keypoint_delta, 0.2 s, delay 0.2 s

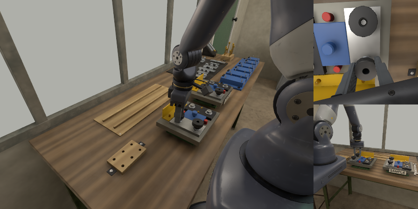R 91 358 477, 0 100 0, -38 0 -93, 34. Base. Camera 438, 1 54 84, 100 -2 0

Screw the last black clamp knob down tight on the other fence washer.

R500499500491501466507501535 B500500500
